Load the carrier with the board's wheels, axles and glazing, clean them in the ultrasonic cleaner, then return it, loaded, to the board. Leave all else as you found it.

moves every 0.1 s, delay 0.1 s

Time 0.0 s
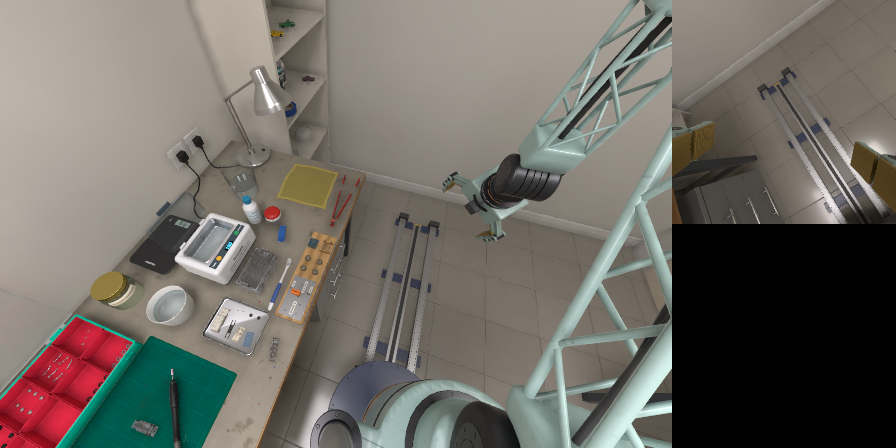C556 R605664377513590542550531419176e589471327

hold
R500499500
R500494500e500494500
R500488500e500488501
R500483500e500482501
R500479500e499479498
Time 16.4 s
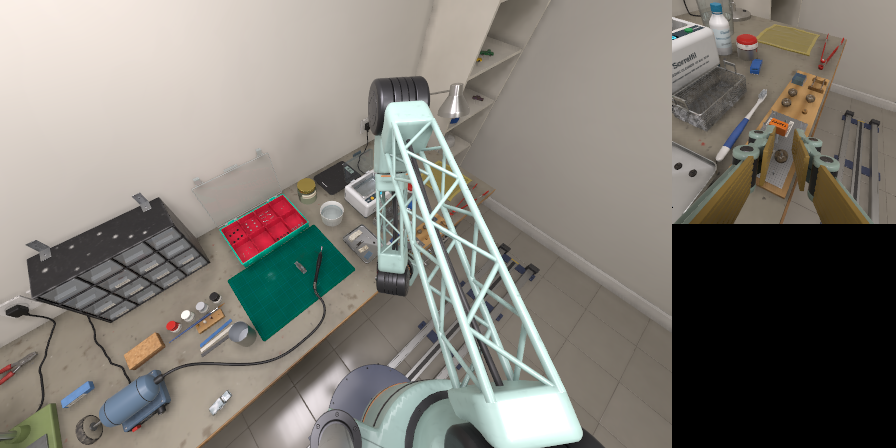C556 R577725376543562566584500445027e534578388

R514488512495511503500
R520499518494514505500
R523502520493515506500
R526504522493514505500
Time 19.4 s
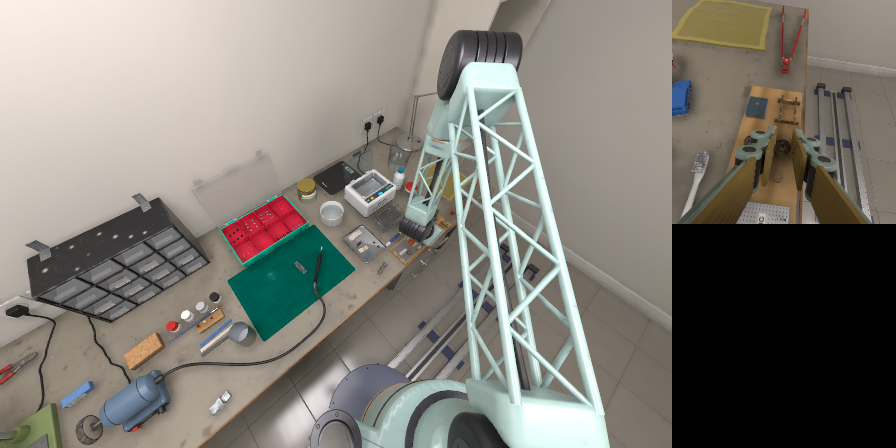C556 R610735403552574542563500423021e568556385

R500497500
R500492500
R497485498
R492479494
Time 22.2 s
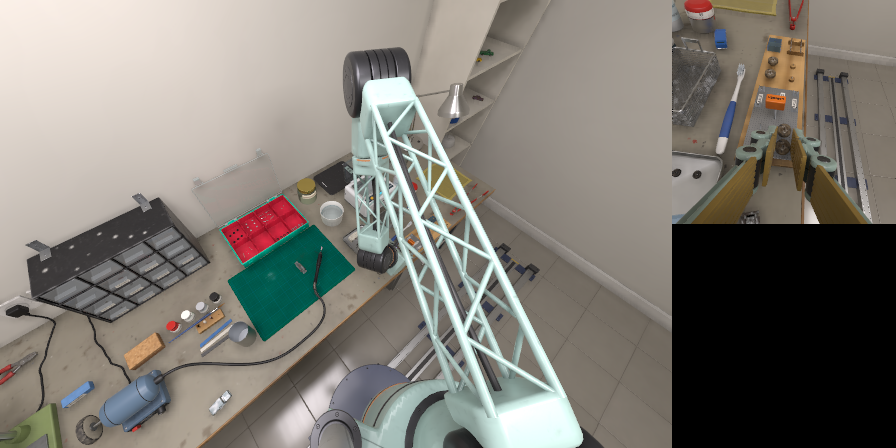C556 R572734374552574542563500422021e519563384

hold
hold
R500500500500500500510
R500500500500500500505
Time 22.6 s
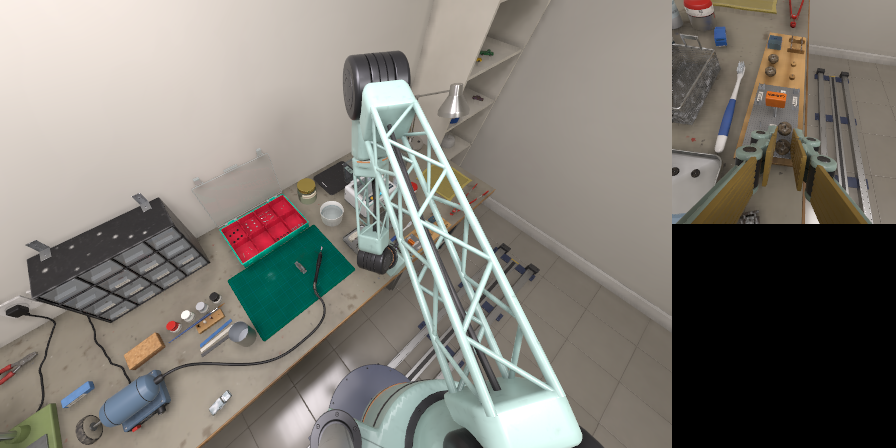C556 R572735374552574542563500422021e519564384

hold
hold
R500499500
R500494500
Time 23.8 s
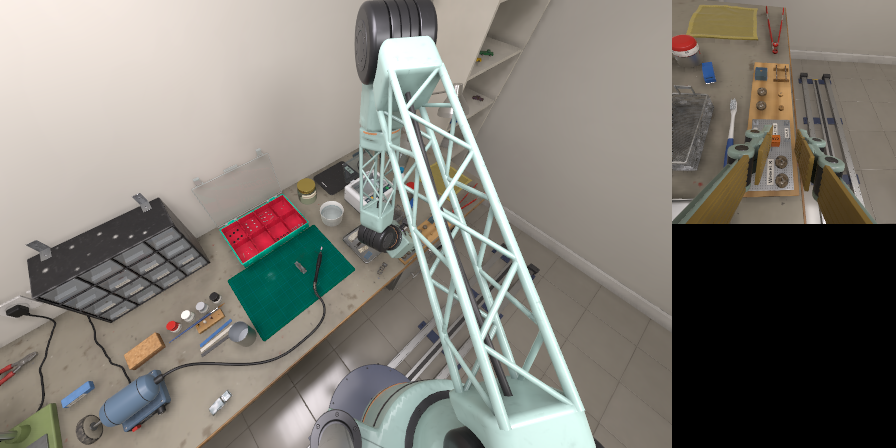C556 R579720381559573533549500413034e523543380

R519506528501517498500
R521512533501514498500
R523517537501510498500
R521517535501505499500
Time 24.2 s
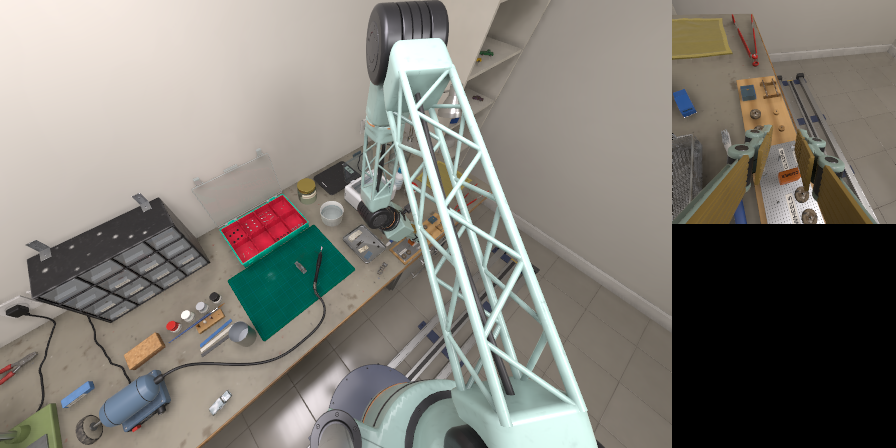C556 R588724394568571518527499404034e529544381

R516515528
R511511520
R507507513
R504503506
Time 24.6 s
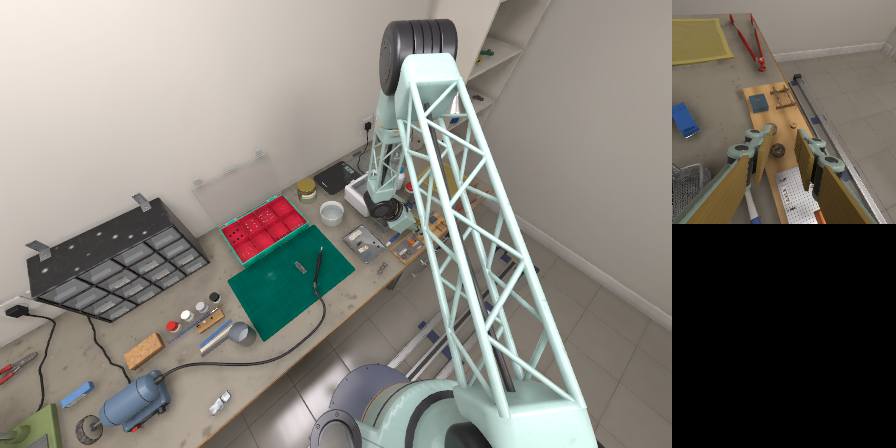C556 R594729405569571516523499403034e536551383

R501502501
hold
hold
R500503500
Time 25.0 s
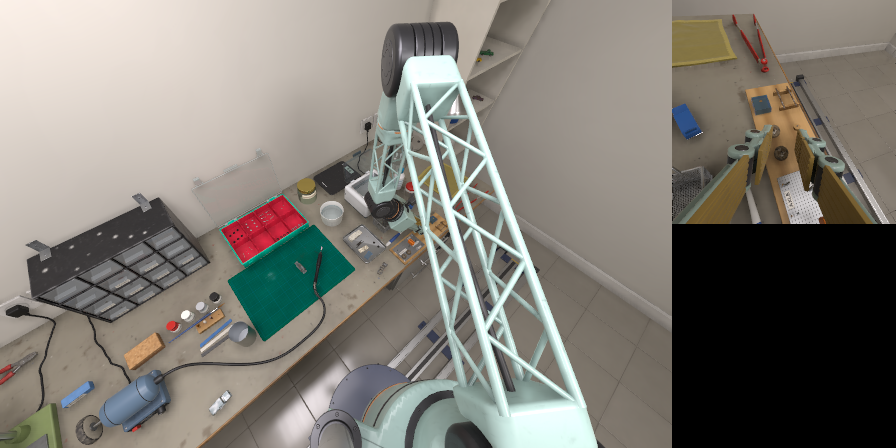C556 R595730406569571517524500403034e537552384

R500506500
R499509500
R499510500
R499509500
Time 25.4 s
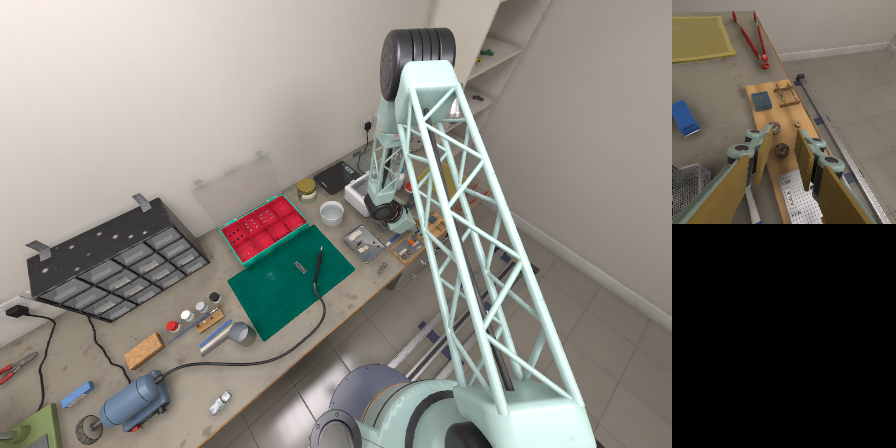C556 R594733406569571517524500403034e537556385

R500507500
R500504500
hold
hold
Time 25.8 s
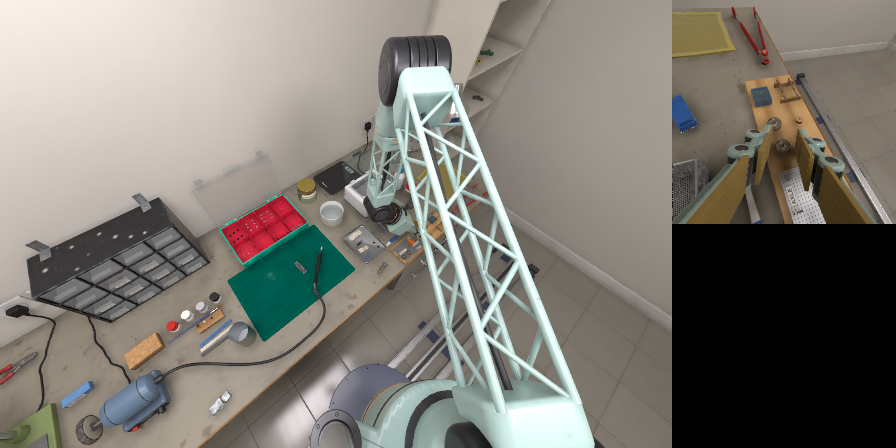C556 R594735406569570517524500403034e537558385

R500500500500500500477
hold
hold
hold
hold
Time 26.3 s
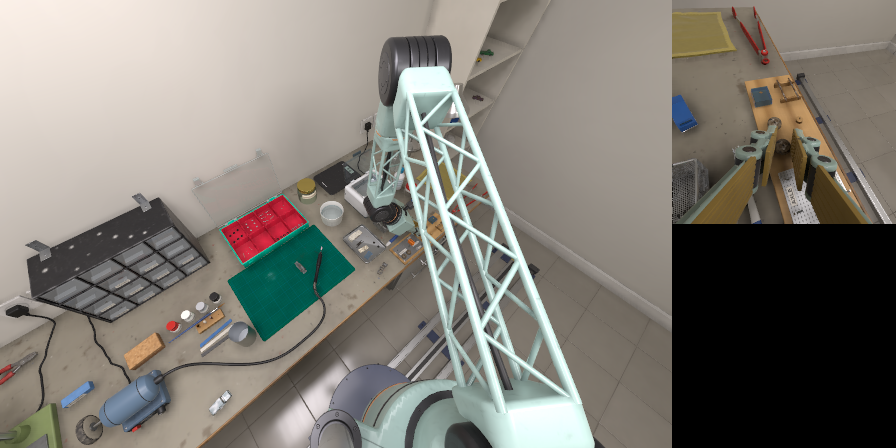C556 R594735406569570517524500403021e537558385

hold
R500499500
R500494500
R499488499
R495481495500502501500
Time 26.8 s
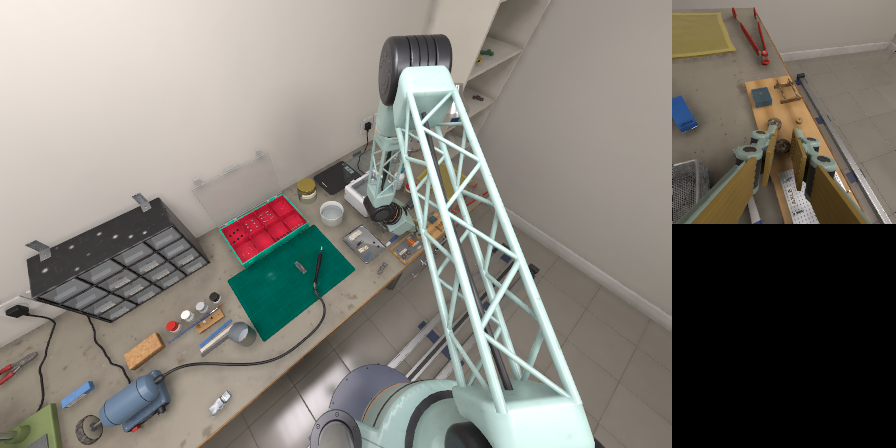C556 R594734406569570517525500403020e537555385

R489476490500504500500
R479476481499506500500
R469479473499508499500
R463484469499508499500
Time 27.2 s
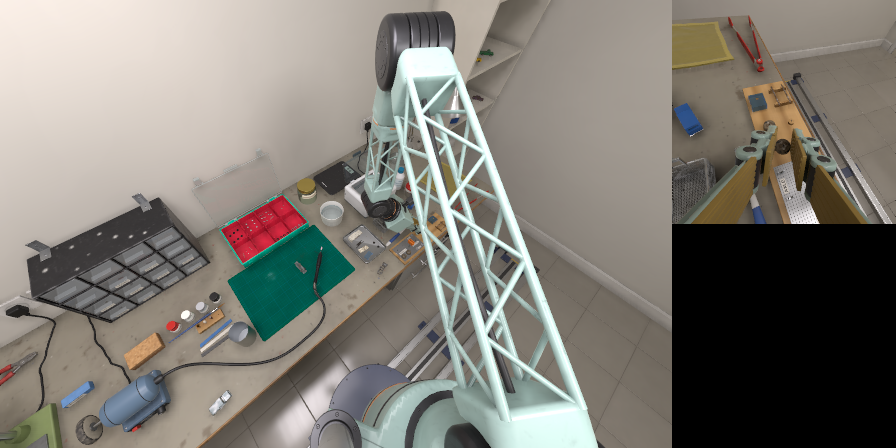C556 R587724400569571514519501402020e528545381

R462490467499506499500
R466500471
R472510477498502500500
R487520489
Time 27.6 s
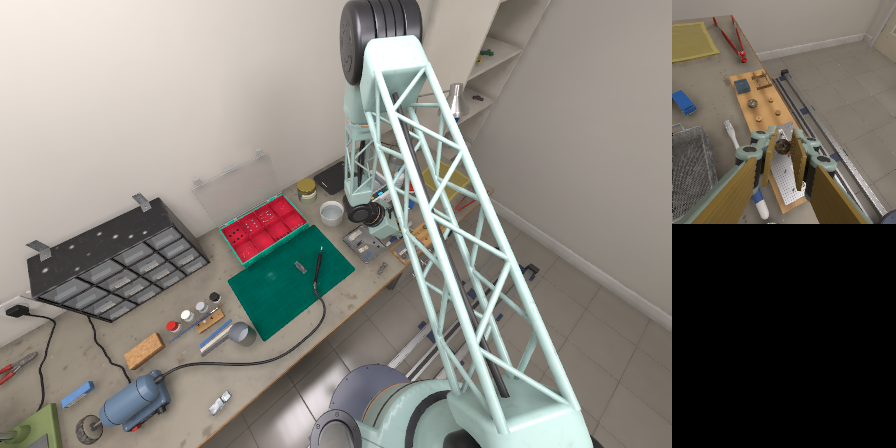C556 R572721387570571511513501401020e512544377

R500525499
R505521503
R503512503
R501505501
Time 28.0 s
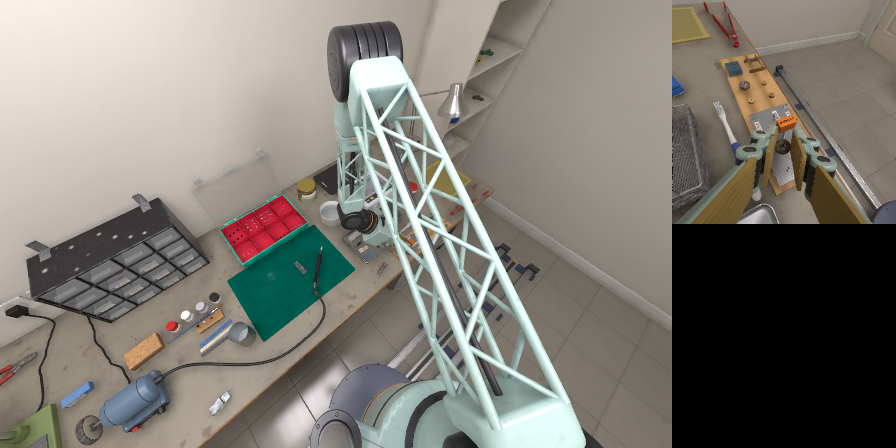C556 R571729386571570508512499401020e511552379

hold
hold
hold
R500503501
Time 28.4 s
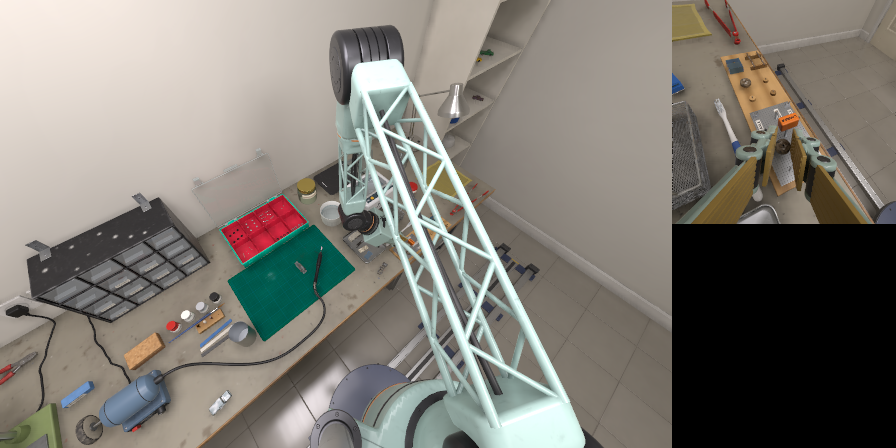C556 R571731386570571509512500401020e512553380

R500506501
R500507501
R500507500
R500507499
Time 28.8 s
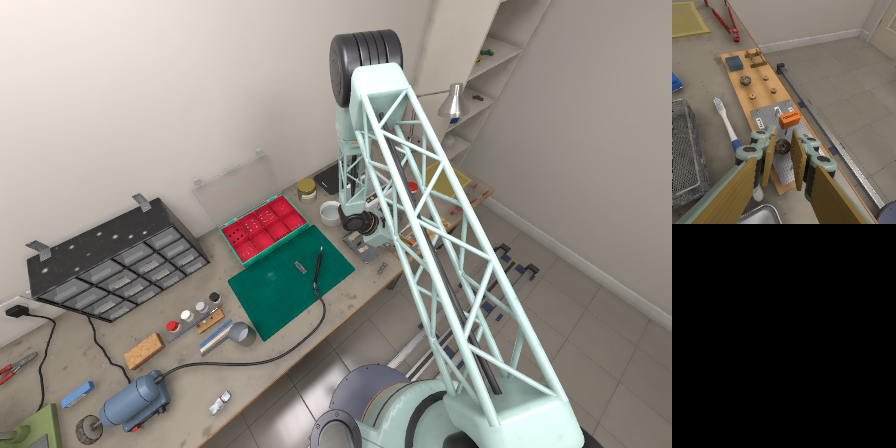C556 R571733386570571508512500401020e512555380

R500506500
R500504500
hold
hold
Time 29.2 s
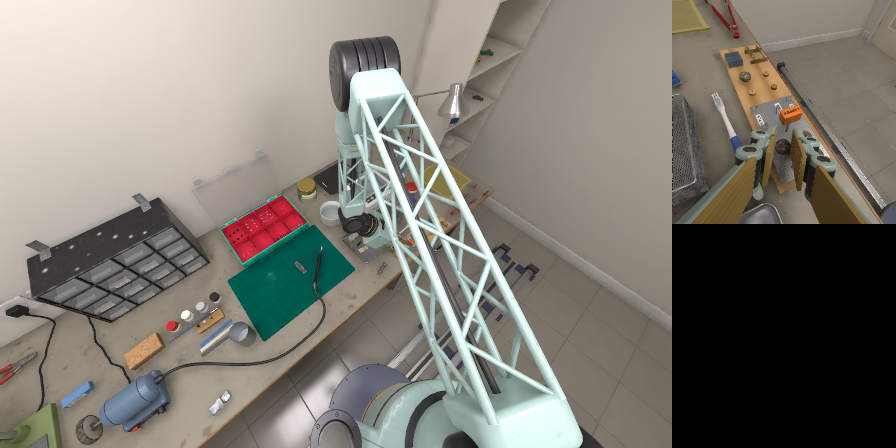C556 R571735386570571508512500401020e512557381

hold
R500500500500500500510
R500500500500500500505
hold
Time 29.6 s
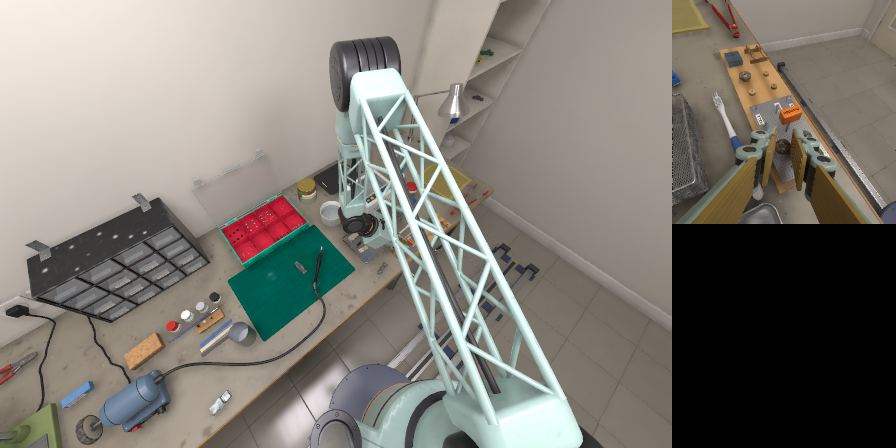C556 R571735386570571508512500401025e512557381

hold
R500497500
R500492500
R499486499
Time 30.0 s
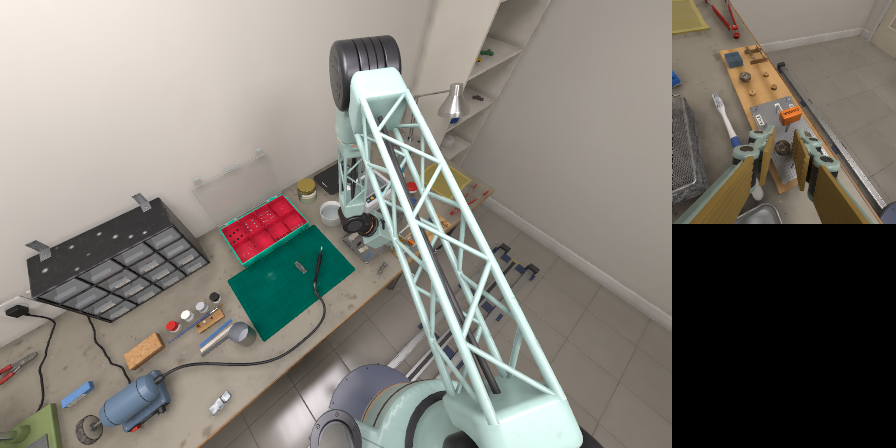C556 R571734386570571509512500401026e512556380

R498480498
R498474499500500500508
R502469502
R513475510
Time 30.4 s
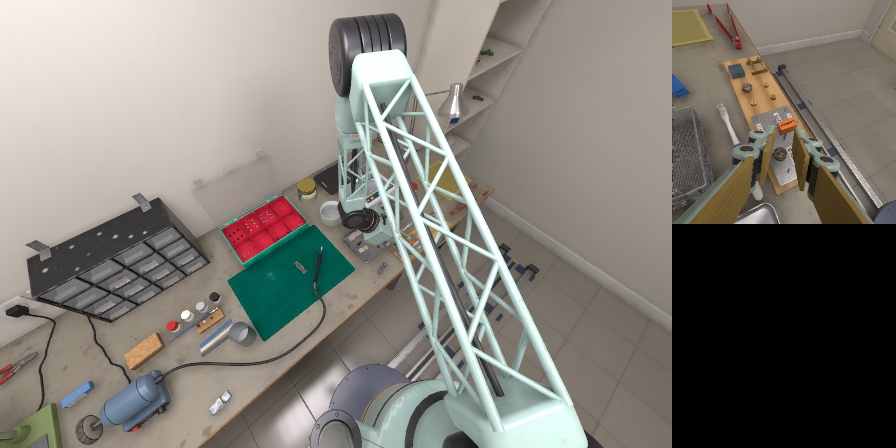C556 R571723386570571509513500401034e513544377

R527490522
R536504530499501501500
R538510532
R537513531501499500500
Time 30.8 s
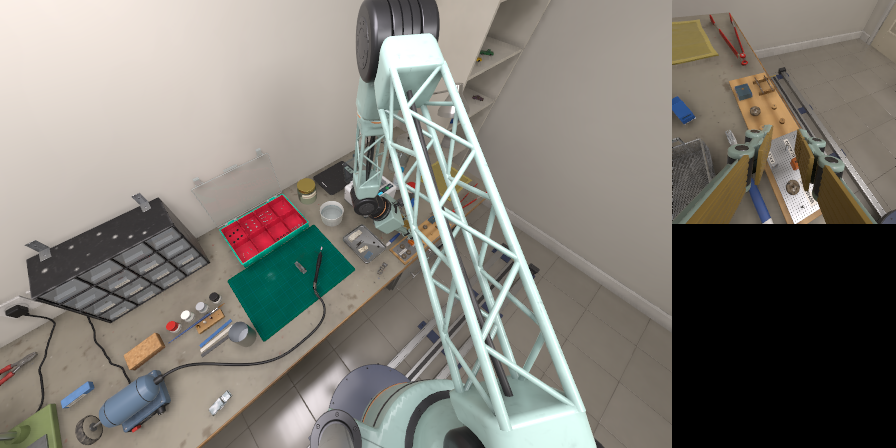C556 R583721396569572507511499401034e524542379

R535516530
R531515528
R526512523
R519509518
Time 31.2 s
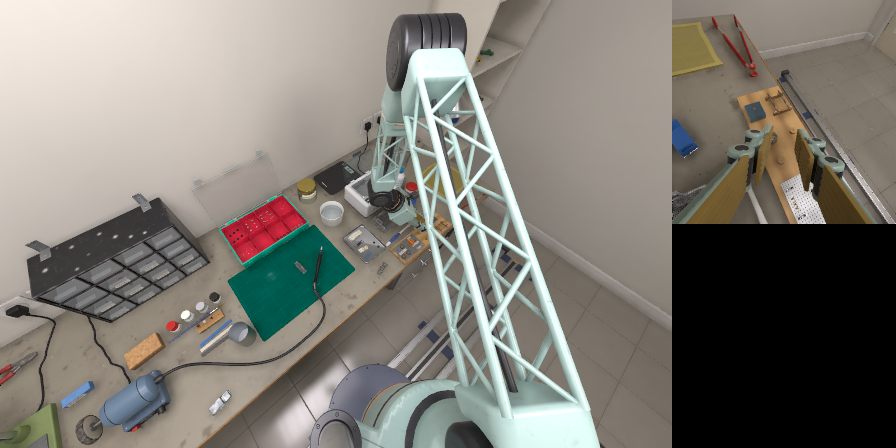C556 R599728409569572507511499401034e542550384

R513506512
R506504506
R502502502
hold
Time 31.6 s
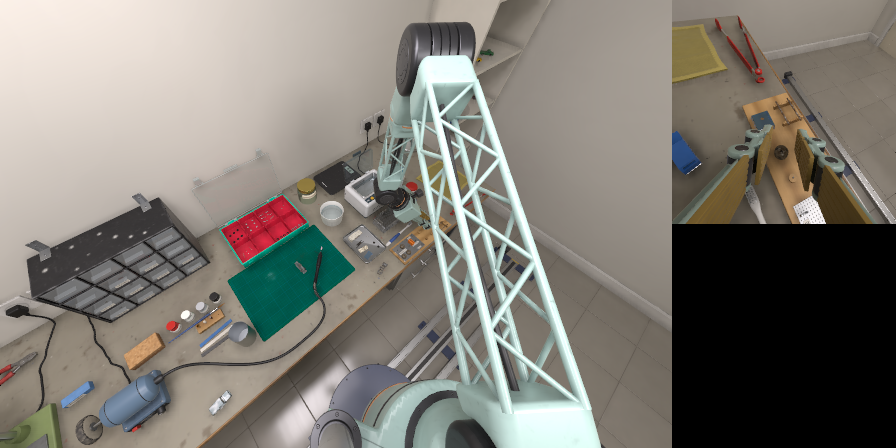C556 R602730412569572508512500401034e545552385

hold
hold
R500503500
R500506500
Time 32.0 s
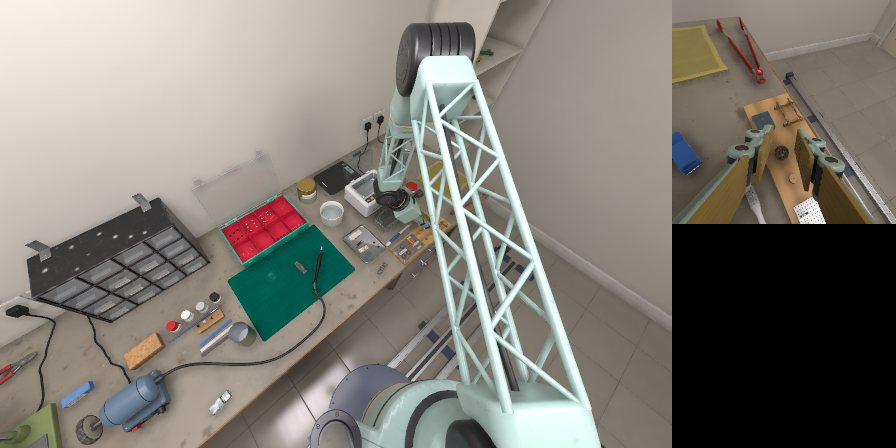C556 R602730412569572509513500401034e545553385

R500510500
R500511500
R500509501
R499507500
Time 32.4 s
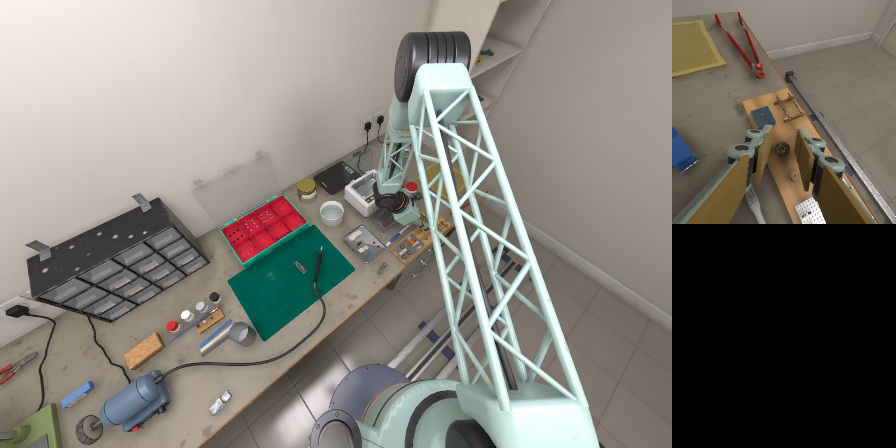C556 R602734412569572509512500401034e545557386

hold
R500501500
hold
R500500500500500500477
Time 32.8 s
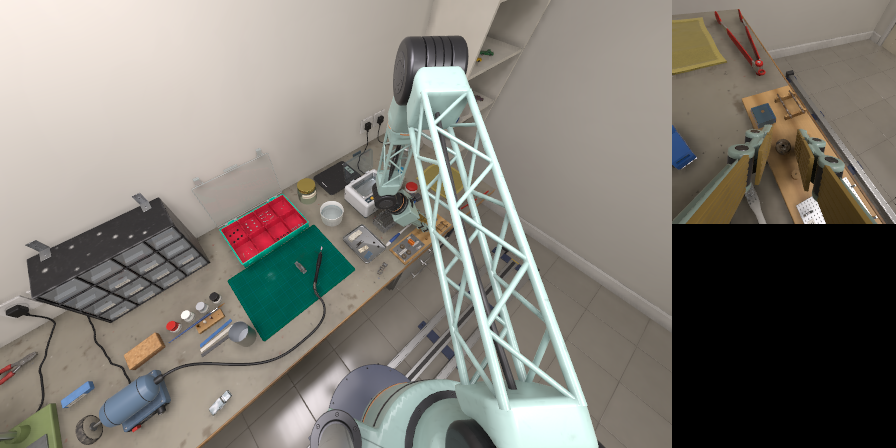C556 R602735412569572509513500401034e545558386

hold
hold
hold
hold
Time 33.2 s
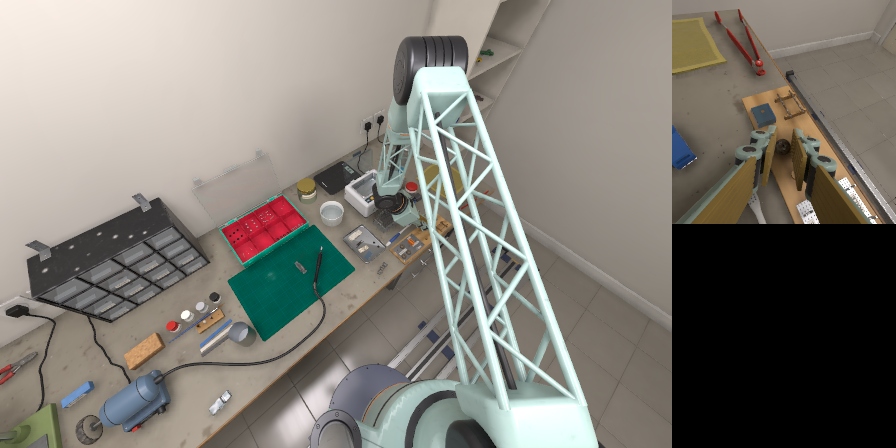C556 R602735412569572509513500401021e545558386

hold
R500499500
R500495500
R499489499
R495482495500501500500
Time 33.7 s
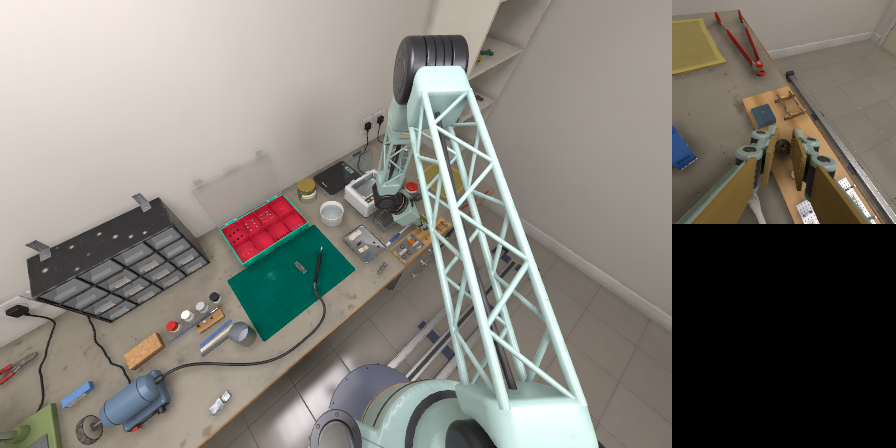C556 R602734412569572509513500401020e545557386

R489477490500503500500
R477479481499505500500
R467484472499507500500
R462487468499507499500
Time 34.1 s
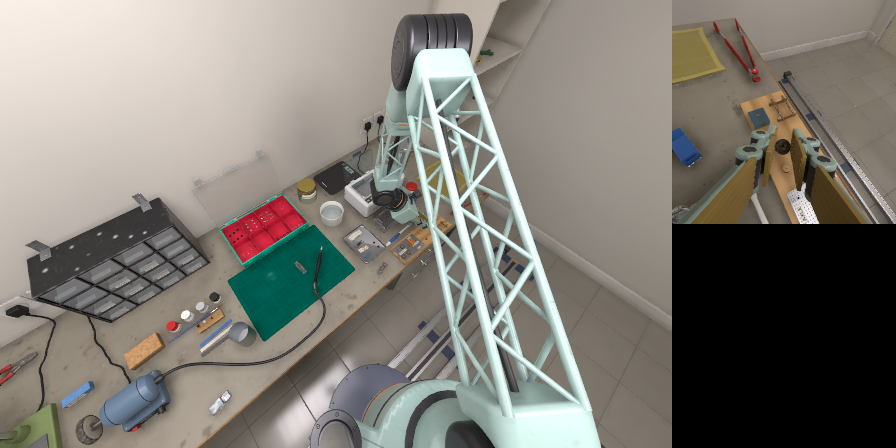C556 R597726408568572508510501400020e540548383

R462489467498507499500
R461491467498506500500
R461495467
R463502469
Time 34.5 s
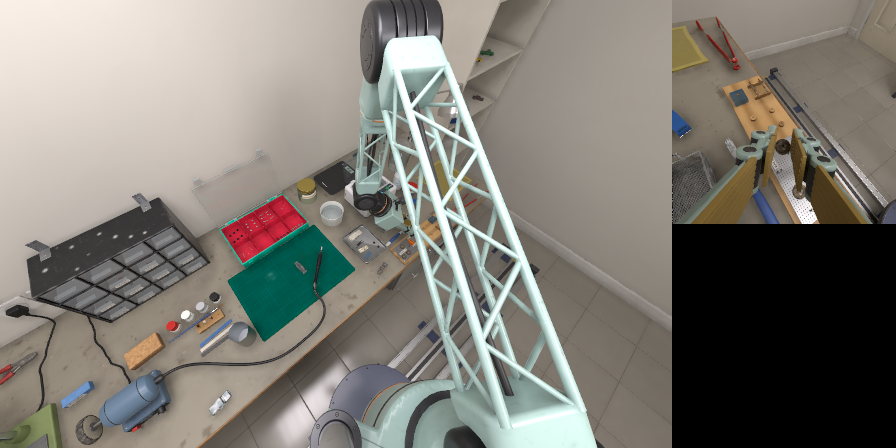C556 R580721394569572502502501400020e524542379

R468510473
R479520482498502500500
R490525491
R496522497
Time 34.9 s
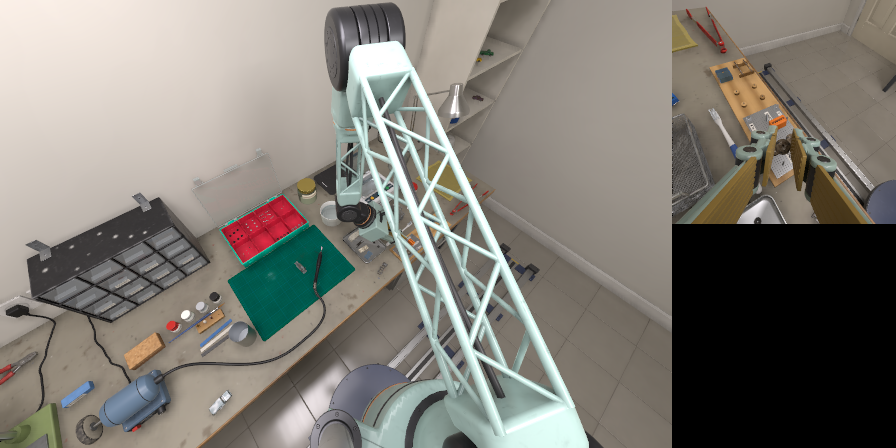C556 R567724383570571501501501400020e510546377

R498514498
hold
R500502500
hold
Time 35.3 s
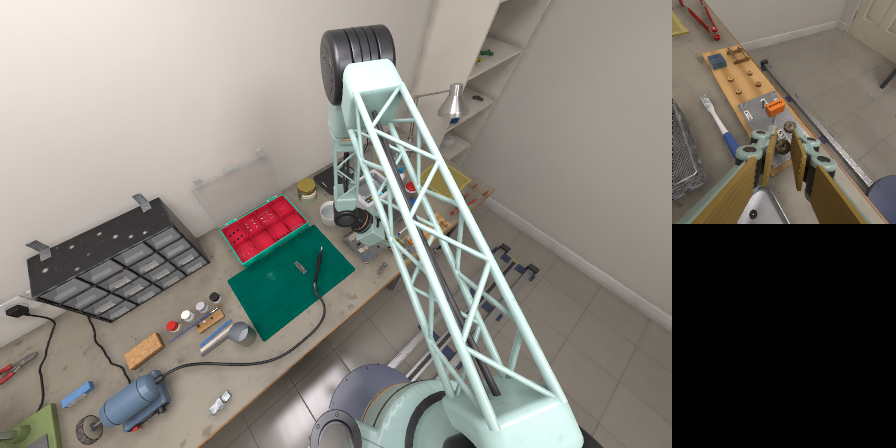C556 R566731382570572500500500400020e508552378

hold
R500503500
R500505500
R500507501
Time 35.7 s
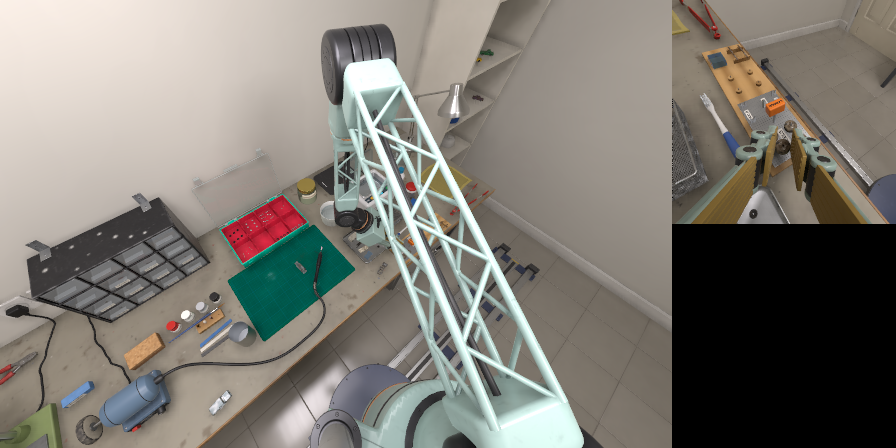C556 R566731382569572500500500400020e508552379

R499507500
R500507500
R500506500
R500504500
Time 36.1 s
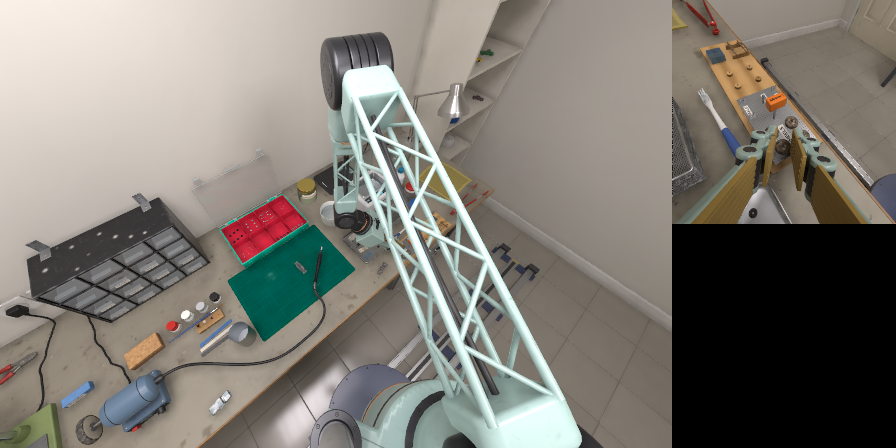C556 R566734382570572500500500400020e508556379

hold
hold
hold
R500500500500500500510
R500500500500500500505
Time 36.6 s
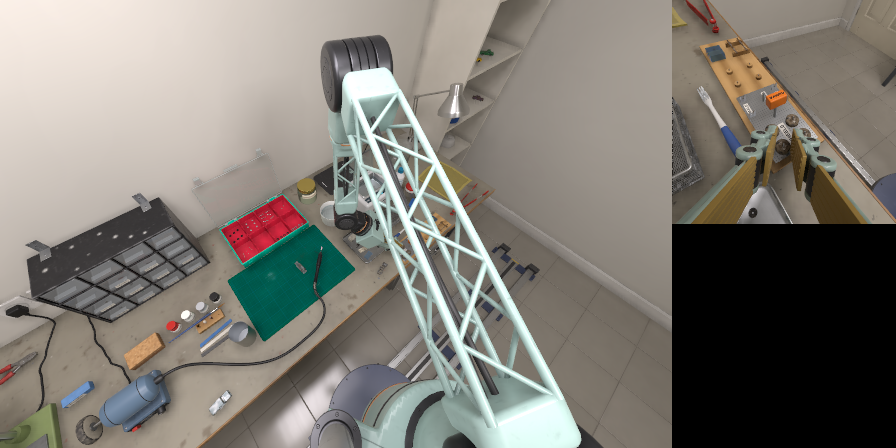C556 R566735382569572500500500400020e508556380

hold
hold
R500497500
R500492500
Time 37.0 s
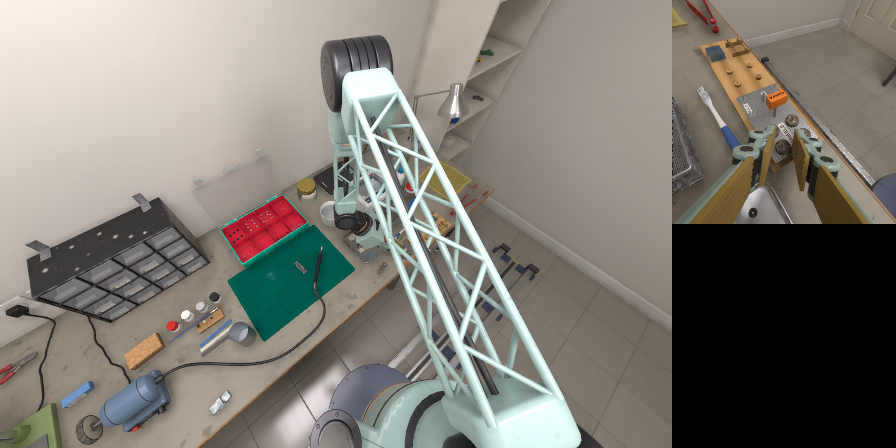C556 R566735382569572500500500400026e508556380

R501483501
R503473502
R506467504501503501500
R510467506501507502500
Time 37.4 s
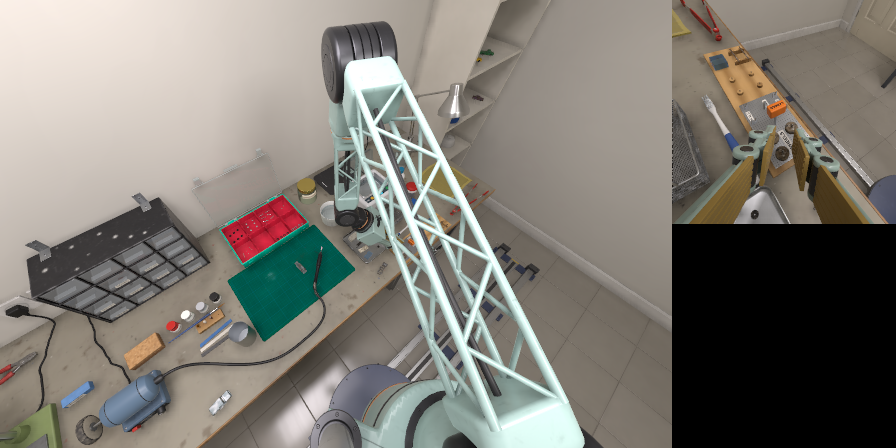C556 R566728382569572500500500400026e509549378

R513475507501512502500
R515488507502515503500
R514496508502517504500
R515498507503518505500
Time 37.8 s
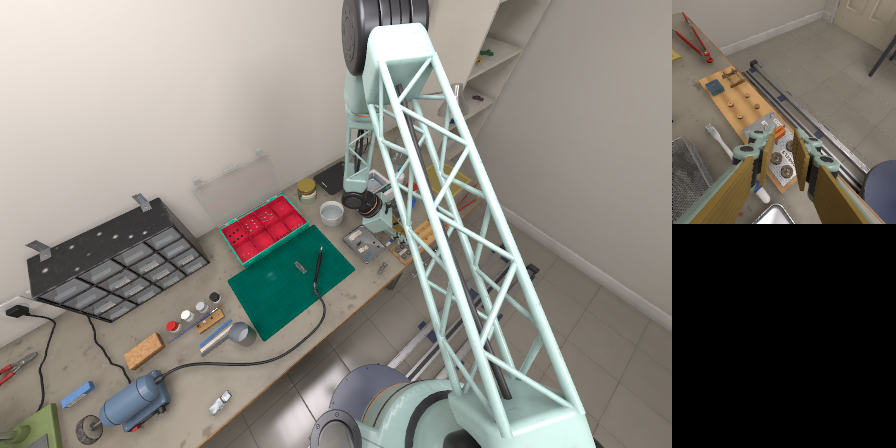C556 R571717385566575492485503401026e519537376

R514499507503517505500
R514499507503517505500
R514498507503517504500
R515497507503517505500
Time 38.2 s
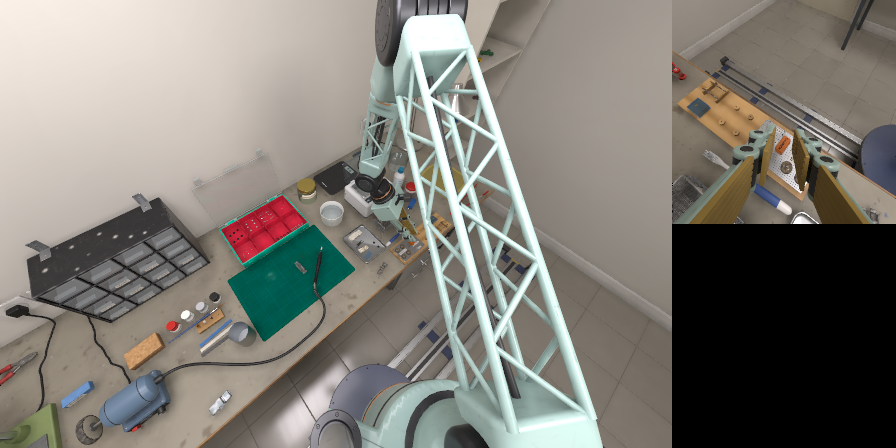C556 R578717389555581477456505410026e537534378

R515498507503517505500
R515498507503517505500
R514499507503516505500
R514498506504516505500
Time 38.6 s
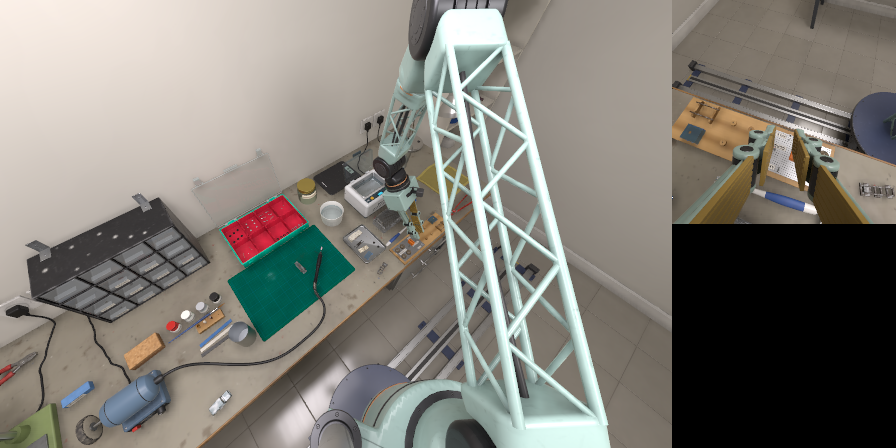C556 R585716392542585468434505425026e551533378

R514498506503517505500
R514499507503517505500
R515500507502517504500
R515500507502517503500
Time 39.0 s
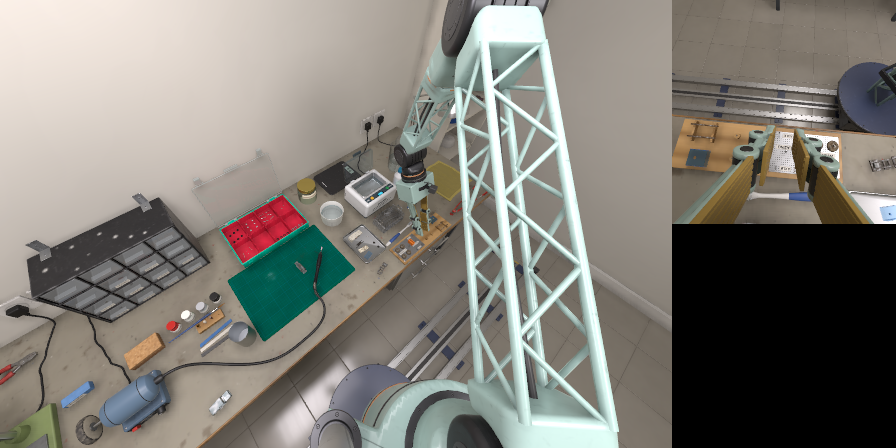C556 R590715394529589464419503442026e562532377

R515501507501518503489
R515502507500518503500
R515502507500517503500
R515502507499517502500
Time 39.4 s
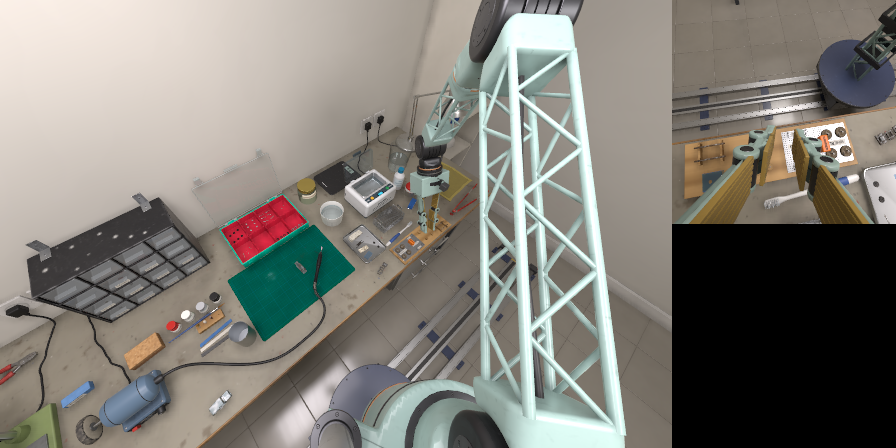C556 R596715397515590459406500466022e575535377

R515503507499518501500
R515505507498518501500
R515504507497517501500
R515505507497517501500
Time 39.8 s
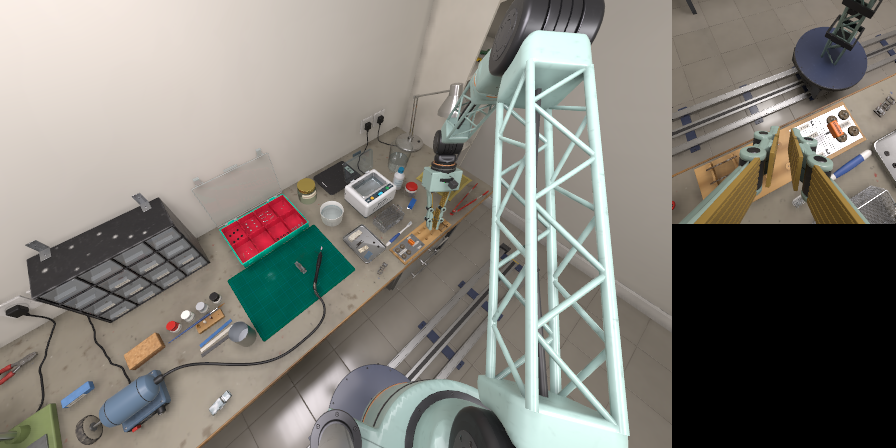C556 R603716400501589454400497493015e587542377

R515505507498517501500
R515504507498518501500
R515504507498518501500
R515505508498517501500
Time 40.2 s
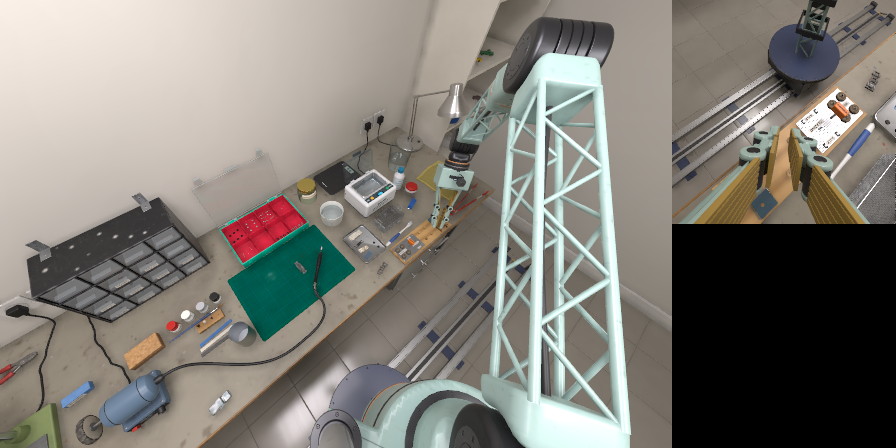C556 R610718404487587452402497520015e599550377

R515505507497517501500
R515505507497518501500
R515505507498518501500
R515504507498518501500
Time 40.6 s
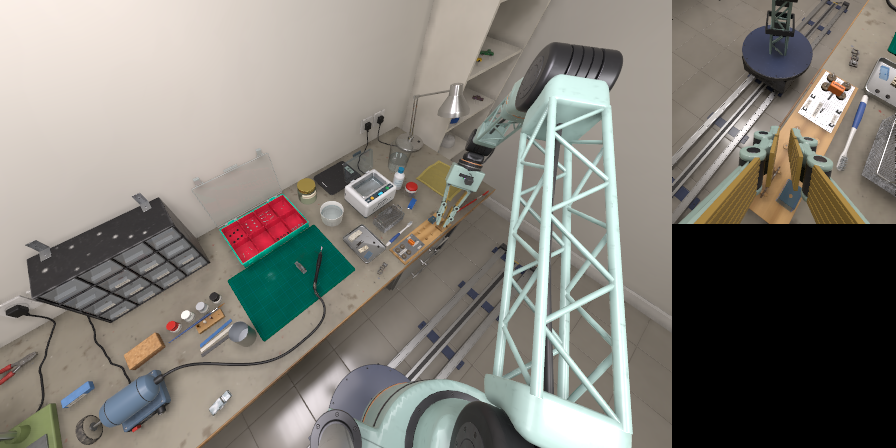C556 R616720407474584453411497545015e610559375

R515504507498518501500
R515505507498517501500
R514509507498516501500
R511517506498514501500
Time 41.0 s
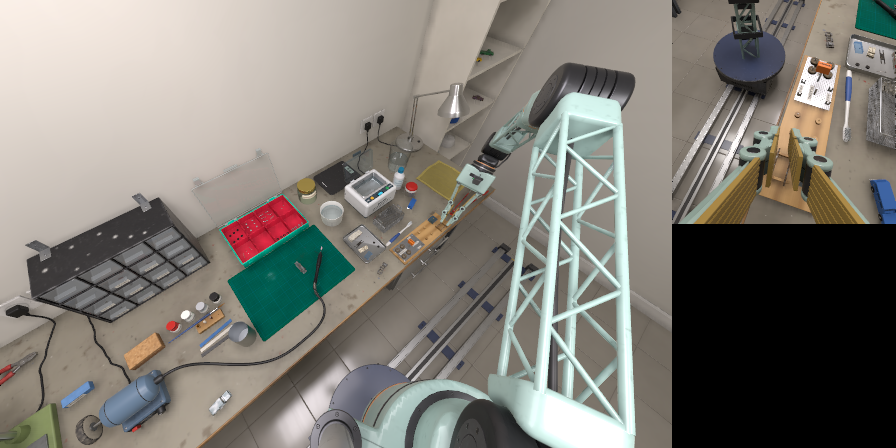C556 R623722410461582458426499567015e621567372

R508521504499510500500
R503518501500505500500
R500511500
hold
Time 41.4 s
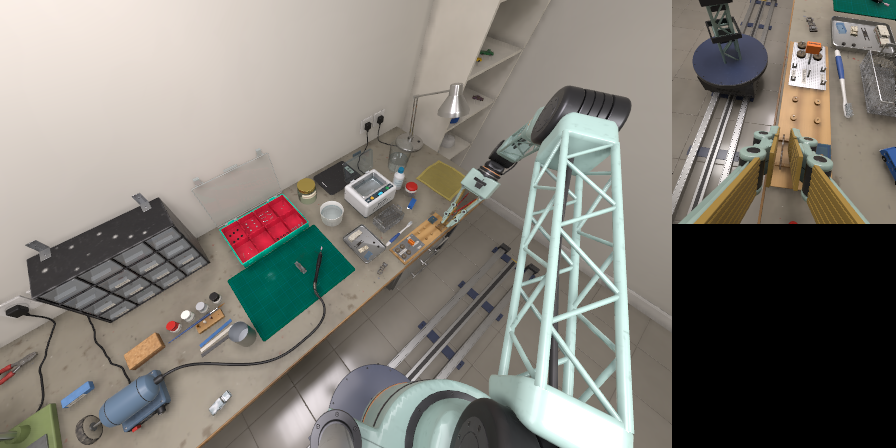C556 R626729412454580462437501578015e627577371

R500501500
hold
hold
R500502500
